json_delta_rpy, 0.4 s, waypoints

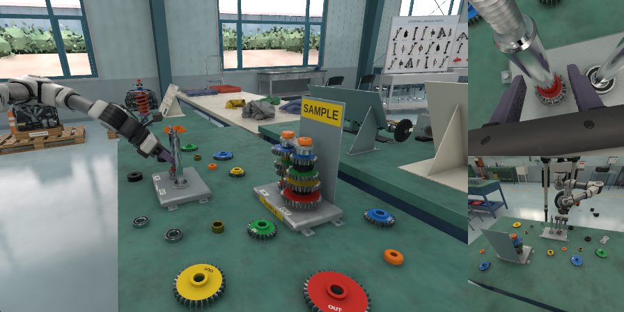R 705 -34 85, 68 -19 -71, -25 -97 1, 52. Base. Camera 382 -800 389, 56 75 -35, 79 -61 -3

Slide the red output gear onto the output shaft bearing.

{"arm": {"position": {"x": -17.5, "y": -10.5, "z": 140.1}, "rotation": {"roll": 0.0, "pitch": 0.0, "yaw": 0.6}}, "base": {"forward": 0.0, "left": -0.1, "turn_left": 0.0}}
